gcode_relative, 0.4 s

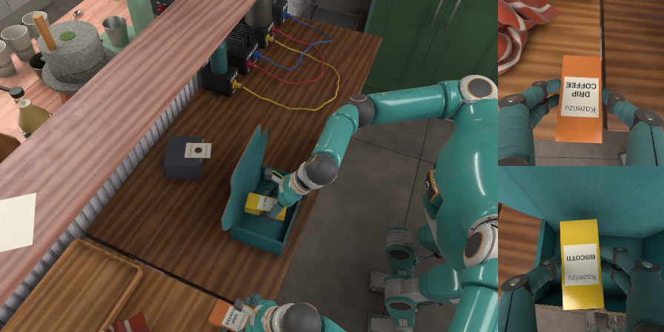R 591 155 908, 52 0 -86, 0 -100 0, 44, tips 0 -31 145, 12 30 146, -12 30 147. L 596 460 880, 60 -11 -79, -18 -98 0, 49, tips 0 33 145, 12 -33 146, -12 -33 146. Base. Camera 500 705 1808, 15 -59 -79, -97 -25 0

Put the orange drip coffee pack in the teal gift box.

T1 G91 G1 X5.9 Y5.2 Z-54.2 A0.0 B0.0 C0.0 S29.6
T2 G91 G1 X0.0 Y0.0 Z0.0 A0.0 B0.0 C0.0 S34.8
